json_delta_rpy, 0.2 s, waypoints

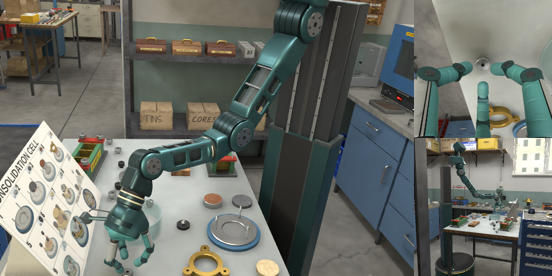R 605 -80 897, 0 0 -100, -98 -18 -1, 31, tips 0 -27 152, 19 11 151, -19 11 151. Base. Camera 1013 453 1538, -71 -56 -42, -64 76 7

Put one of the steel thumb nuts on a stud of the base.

{"arm": {"position": {"x": -0.1, "y": 0.0, "z": 0.1}, "rotation": {"roll": 0.0, "pitch": 0.0, "yaw": 0.7}, "grip": 0.25, "thumb": {"thumb_x": 0.0, "thumb_y": -0.3, "thumb_z": 1.1}, "index": {"index_x": 4.1, "index_y": 2.3, "index_z": 1.8}, "middle": {"middle_x": -3.6, "middle_y": 2.6, "middle_z": 0.7}}, "base": {"forward": 0.7, "left": 0.0, "turn_left": 0.0}}
